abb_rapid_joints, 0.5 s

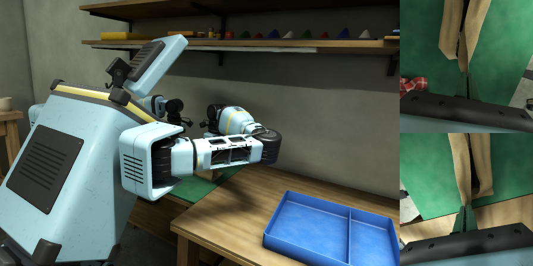R joints 126 43 -82 109 96 -97 -22, 492 -184 108, 0 5 -100, 100 -4 0, 3. L joints 125 20 -83 95 94 -95 -18, 506 42 98, -1 -4 -100, -100 5 0, 2. Torso joints 315. Base. Camera -428 -712 513, 81 53 -27, 56 -83 5
T_ROB_R: MoveAbsJ [125.9,43.2,-81.8,108.6,96.3,-96.5,-21.9], vmax, fine, tool0;
T_ROB_R: g_MoveTo 2.8;
T_ROB_L: MoveAbsJ [125.1,19.9,-82.8,95.0,93.6,-95.5,-17.7], vmax, fine, tool0;
T_ROB_L: g_MoveTo 2.0;
Set_torso [315.3];
Set_base [0.0,0.0,0.0];

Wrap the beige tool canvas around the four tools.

T_ROB_R: MoveAbsJ [123.8,46.3,-81.9,117.4,95.5,-95.0,-16.4], vmax, fine, tool0;
T_ROB_R: g_MoveTo 5.0;
T_ROB_L: MoveAbsJ [123.7,22.2,-83.7,103.3,93.2,-94.0,-11.8], vmax, fine, tool0;
T_ROB_L: g_MoveTo 5.1;
Set_torso [318.0];
